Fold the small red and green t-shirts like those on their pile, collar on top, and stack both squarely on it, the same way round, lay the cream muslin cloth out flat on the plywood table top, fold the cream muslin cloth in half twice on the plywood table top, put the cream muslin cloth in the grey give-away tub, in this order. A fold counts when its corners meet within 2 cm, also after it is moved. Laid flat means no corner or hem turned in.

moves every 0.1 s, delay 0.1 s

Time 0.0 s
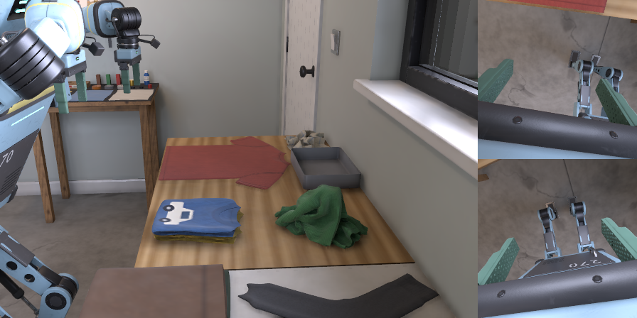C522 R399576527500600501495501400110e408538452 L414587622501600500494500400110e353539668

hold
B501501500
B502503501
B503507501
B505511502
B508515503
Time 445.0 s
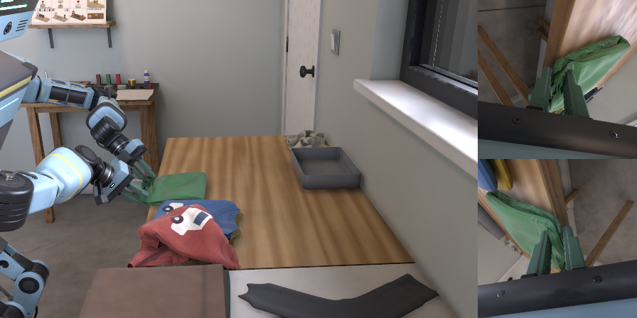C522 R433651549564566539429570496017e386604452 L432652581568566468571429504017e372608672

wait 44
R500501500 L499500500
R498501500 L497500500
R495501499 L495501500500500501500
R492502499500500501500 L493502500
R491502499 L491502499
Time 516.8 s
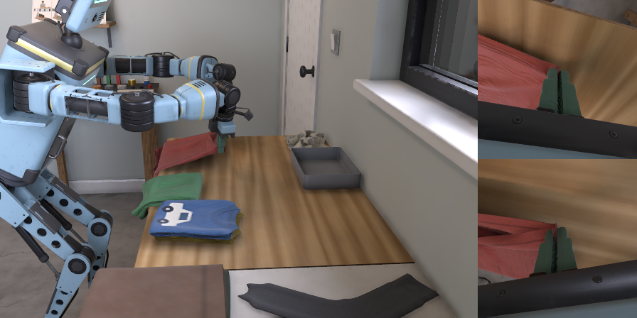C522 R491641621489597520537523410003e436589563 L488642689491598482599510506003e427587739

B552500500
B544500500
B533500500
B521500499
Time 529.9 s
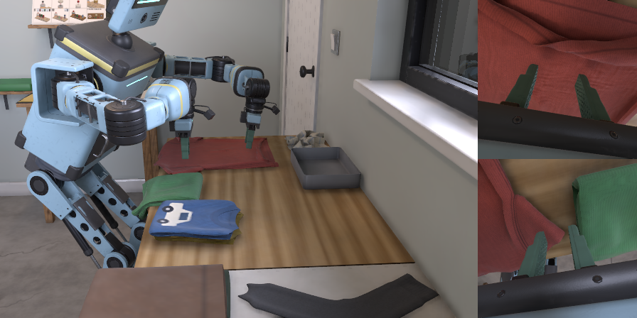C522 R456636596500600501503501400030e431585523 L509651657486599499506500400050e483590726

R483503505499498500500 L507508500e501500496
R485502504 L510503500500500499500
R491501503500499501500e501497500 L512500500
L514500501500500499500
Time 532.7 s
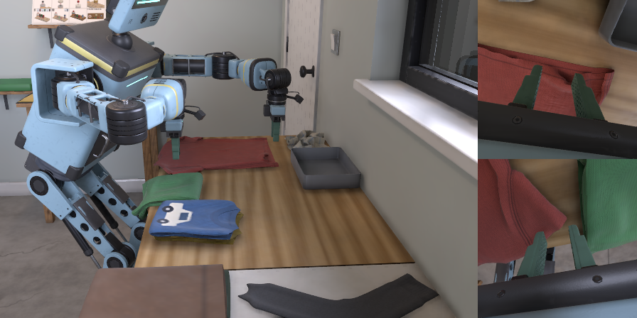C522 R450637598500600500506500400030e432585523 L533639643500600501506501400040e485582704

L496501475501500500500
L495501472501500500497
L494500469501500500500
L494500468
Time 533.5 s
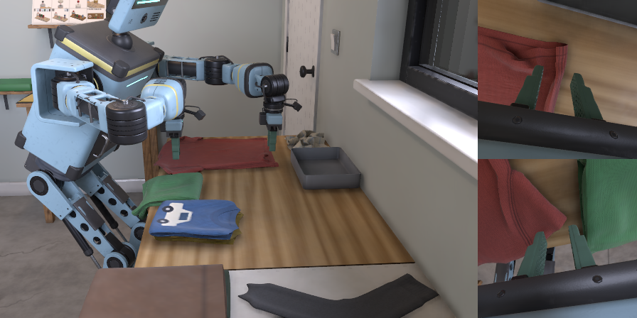C522 R450637597500600500506500400030e432585523 L528639619499600503506503400037e479582677

hold
hold
R500505499 L501505500
R499510499501500500500 L501509500501500500497
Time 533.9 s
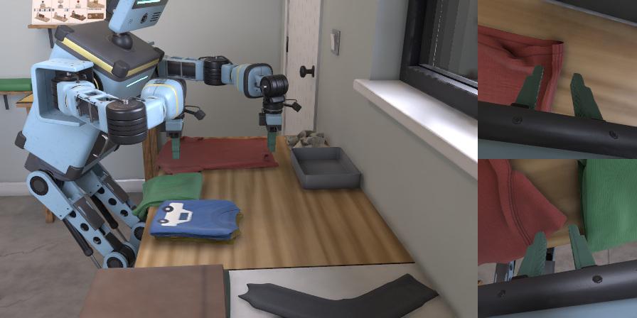C522 R450638597500600500506500400030e432586523 L529640620499600503506503400037e479583677

R498514500 L501513501
R498515500501500500503 L501514501
R499516500501500500500 L501515501
R499517499 L500515501
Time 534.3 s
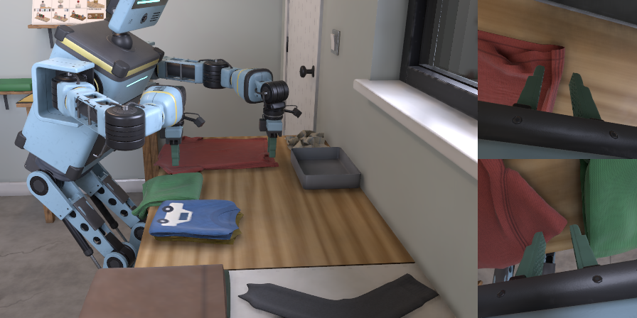C522 R450644597500600501506501400033e430590522 L529646620499600504506504400034e479586676

R498517499501500500500 L500515501
R498516500 L501514501501500500500
R499514500501500500500 L501513501
R499512500501500500503 L500511501
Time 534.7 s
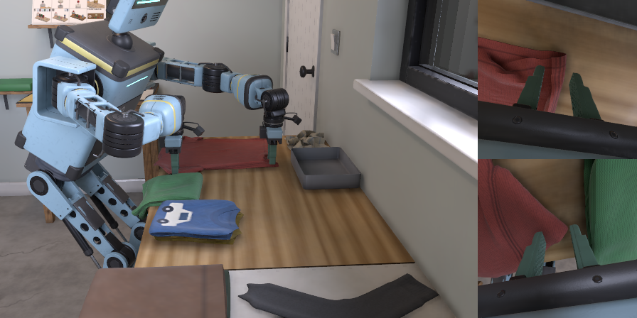C522 R449651597500600503506503400033e429594522 L529652621499600505506505400034e478589675

L501506501
R500502500
hold
hold
hold
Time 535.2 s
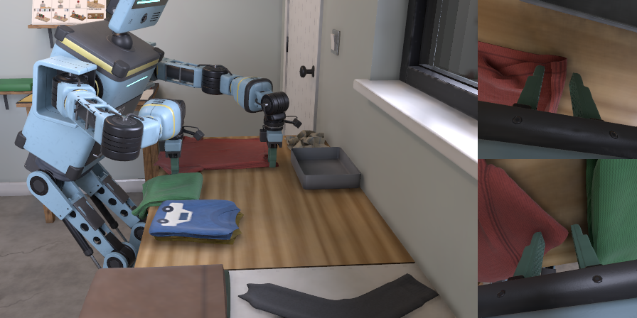C522 R449653597500600503506503400036e428595521 L529653621499600505506505400034e478590674

hold
R500502500 L500502500
R500506500 L500506500
R500507500 L500508500
R500505500 L500507500
R500504500 L500505500
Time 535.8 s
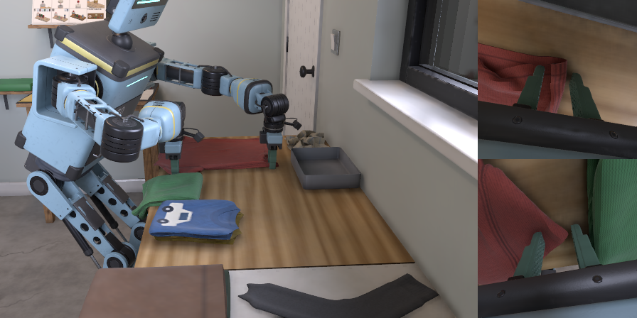C522 R449654597500600503506503400036e428596521 L529655621499600505506505400035e478591674

R500504500500500500500
R500503500
L500504500
hold
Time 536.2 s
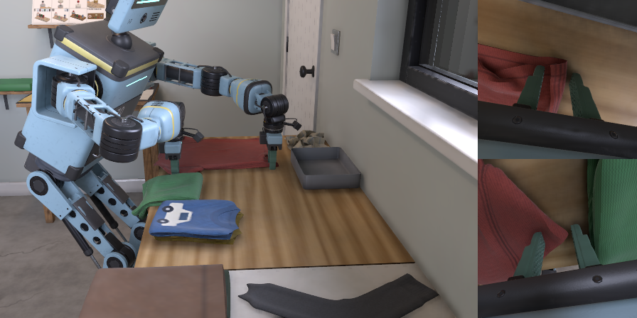C522 R449654597500600504506504400036e428596521 L529655621500600505506505400035e477591674

L500503500
R500503500500500500495 L500503501500500500495
R500502501 L500503502
R500502502499500500495 L500503503500500500492
R500503502 L500503503
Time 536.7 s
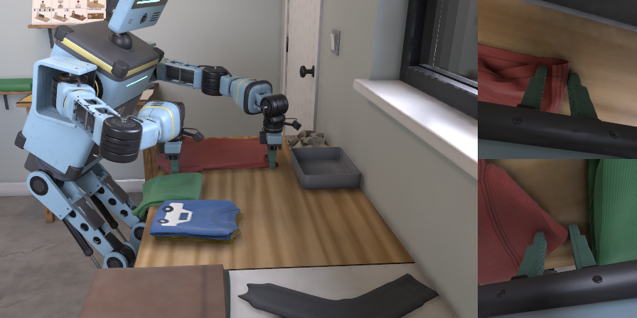C522 R449654598500600504506504400027e428596522 L529655621500600505506505400026e478591675

R500503502499500501495 L500503503500500501495
R500502503 L500503503
R500503502500500500496 L500503503500500500496
R500503503 L500503504
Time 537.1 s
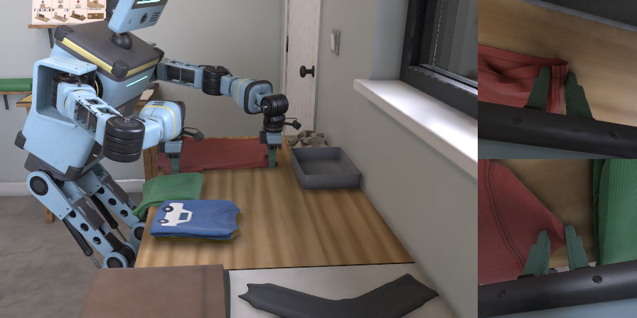C522 R449654599500600504506504400018e429596523 L529655622500600505506505400017e479591677

R500502502500500500495 L500503503500500501495
R500502503 L500503503500500501500
R500503502499500501497 L500504503500500500497
R500503503 L500503504
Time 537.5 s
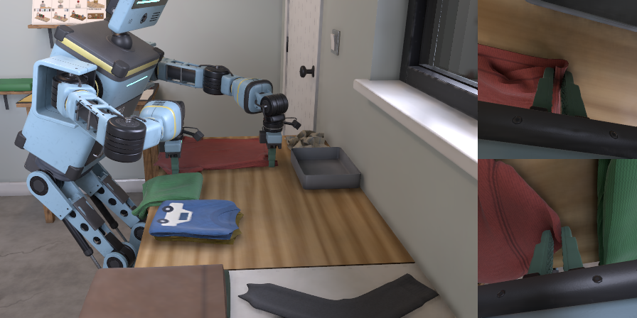C522 R449654600500600504506504400010e430596523 L529655623500600505506505400009e479591678

R500502503500500500497 L500503503500500501497
L500504503
R500503501 L499504502
hold
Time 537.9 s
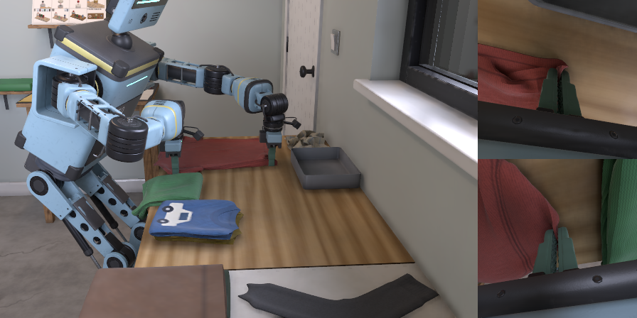C522 R449654601500600504506504400005e431597524 L529655624500600505505505400003e480591680

L500503502
hold
L500504501
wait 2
L500503501500500500500
hold
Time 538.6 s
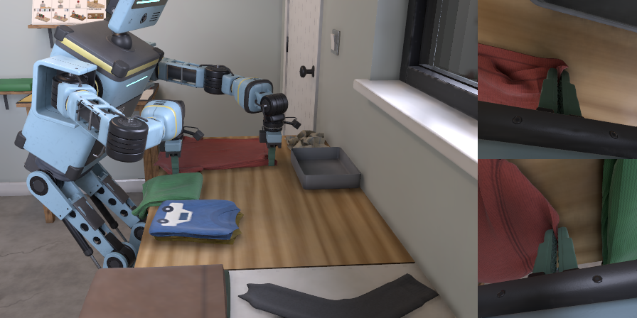C522 R449654601500600504506504400005e431597524 L529655624500600505505505400003e480591680

R500502501 L500504501
hold
hold
R500503500
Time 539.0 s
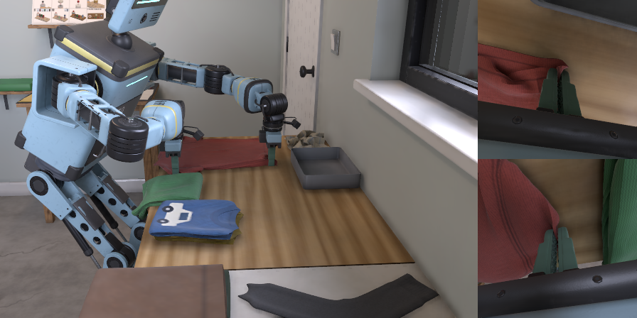C522 R449654601500600504506504400005e431597524 L529655624500600505505505400003e480591680

hold
L500503501
hold
L500504501
hold
hold
hold
hold
L500503501
hold
L500504501
hold
hold
hold
hold
L500503501
hold
L500504501
hold
hold
hold
hold
L500503501
hold
L500504501
hold
hold
hold
hold
L500503501
hold
L500504501
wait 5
L500503501
hold
hold
L500504501
hold
hold
R500497500499500500500 L500501502499500500500
R500491501498500500500 L500499502497500500500
R501487502497500500495 L500497502495499500500
R500485504497500500500 L500495502495499500500
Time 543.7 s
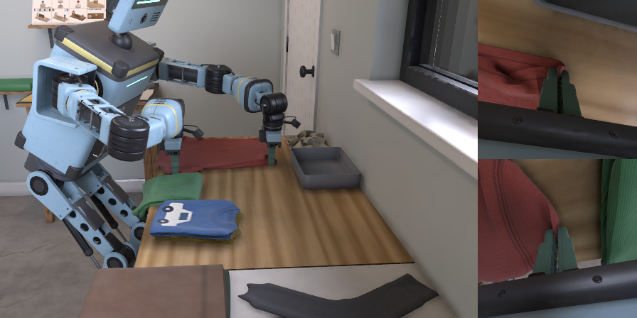C522 R449651601500600502506502400004e433595526 L529655625500600502505502400003e481590684

R500484505497500500500 L500493502495500500500
R499484506497499500500 L500493502495500500500
R499484508496500500500 L500493503494500500500
R500483510496500500500 L500493504494500500500
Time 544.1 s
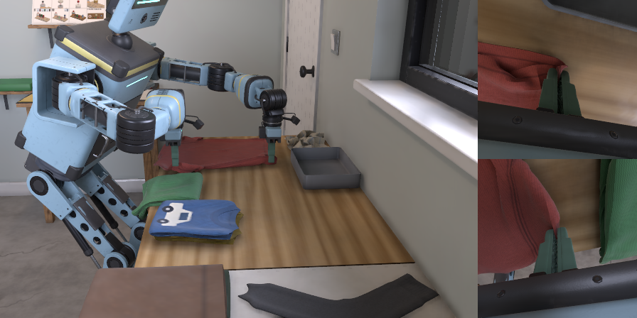C522 R448645604500600497506497400003e438591530 L529652625500600494506494400003e483590691

R500484513496500500500 L500494506493500500500
R499486514496500500500 L500494506493500500500
R499491510
hold
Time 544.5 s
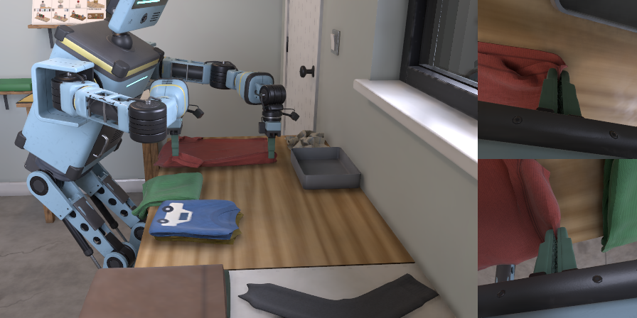C522 R448638609500600491506491401003e444587537 L529649628500599485506485401003e485590699

hold
hold
L500500501
hold
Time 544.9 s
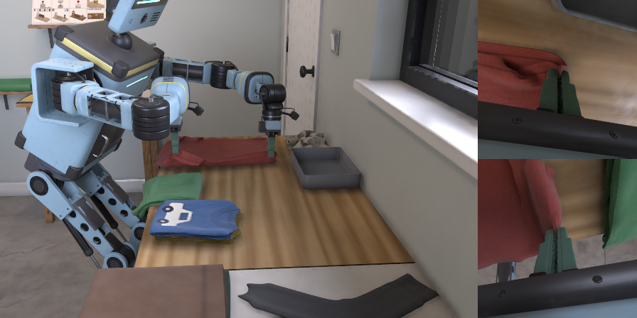C522 R448638609500600492506492401003e444587537 L529649627500599485506485401003e485590699

hold
hold
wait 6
R499494508498500500500 L500498503497500499500
R499489518497500500500e515488522 L500495506494500499500
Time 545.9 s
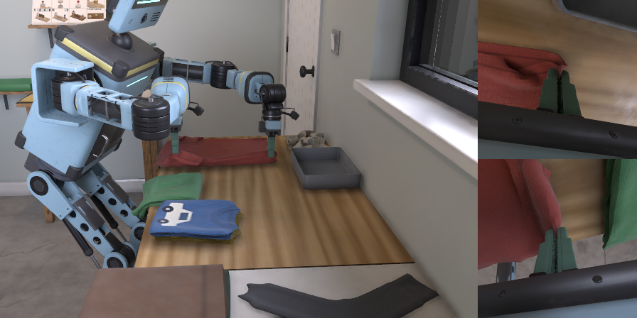C522 R448637610500600491506491401003e445587539 L529649628500599484506484401003e485590701

R499488524496500500500e518480529 L500495510492500500500
R499491524495500500500e517476531 L499496510492500500500
R498493524496500500500e515481534 L499497509492500500500
R498495526496500499500e514487535 L500497509492500499500
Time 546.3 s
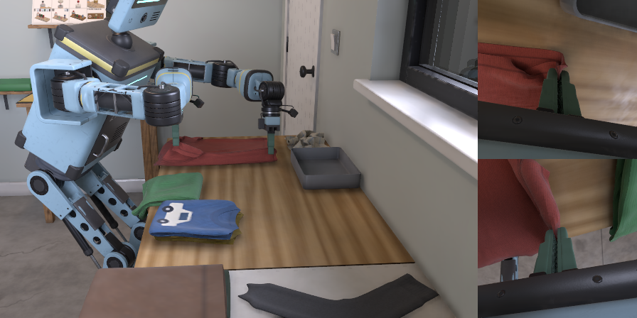C522 R448633620500599485506485401003e453578553 L529647632501596473506473404003e485591711

R498498527496500499500e512486537 L500500510493500499500
R498500526496500500500e509482536 L500499510492500500500
R498503525496500500500e508490534 L499499509492500500500
R498506524496500500500e507499533 L499502509493500500500
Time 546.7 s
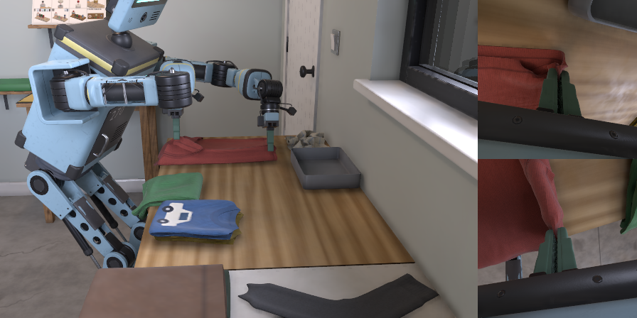C522 R447632631501598479506479402003e457572568 L528647636502593462506462408003e483594721

R499507522496500500500e505502531 L500501509493500499500
R499508521496500499500 L500500508492500499500
R498512519496500499500 L499504507493500500500
R499513517497500500500 L500505506493500500500
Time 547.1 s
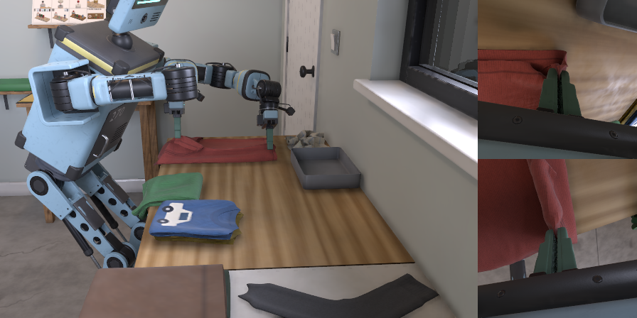C522 R446636640501596473505473404003e459574582 L528647639502588453505452412003e481598728

R500513514497500500500 L501504505493500499500
R499514512497499500500 L500504505494499500500
R499514509497499500500 L499504504494500500500
R499514507497500499500 L500504503494500500500
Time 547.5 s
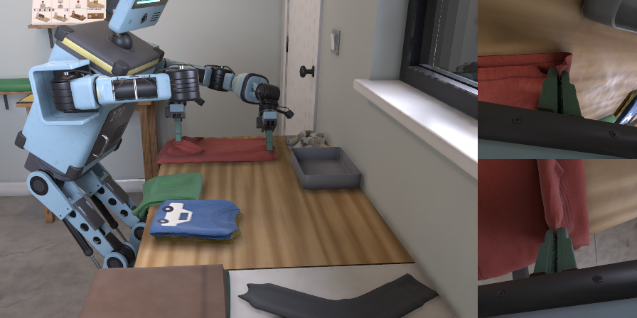C522 R446642646501595468506468405003e459577590 L528649642503583445505444417003e479601733

R500513505497500499500 L500505501495500499500
R500513504497500500500 L500504501495500499500
R500512502497500500500 L500504501495500500500
R499511501 L500503501496500500500
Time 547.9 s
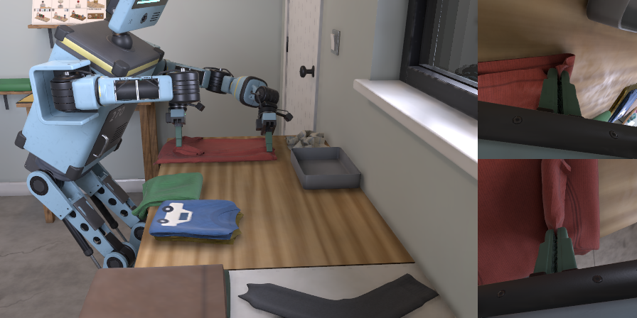C522 R446647648502593464506464407003e459580595 L528651642504578438505438422003e477605736

R500506501499500500500 L500502500498500500500
hold
hold
hold
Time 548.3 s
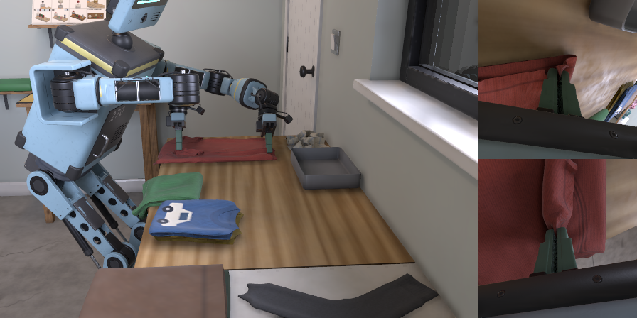C522 R446650649502593463506462407003e459581596 L528652642504577436505436423003e477605737

R500501500 L500501503
R500501500501500500500 L500501505
L499501505
R500500501501500500510 L499500503500500500505
R500501501501500500505
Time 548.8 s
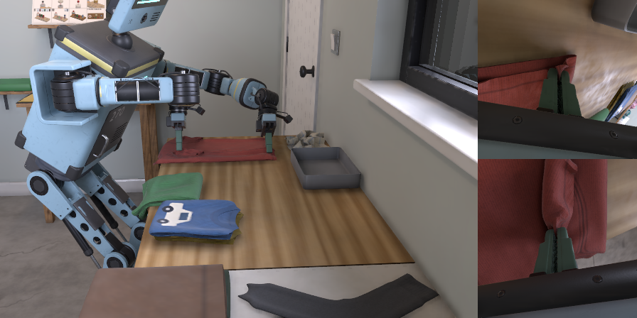C522 R446650649502593463506463407005e459581595 L528652644503577436505436423003e476606738

L501499500500500500507
R500500500501500500507 L501499498
R500499500501500500513 L500498497500500500506
L500498497
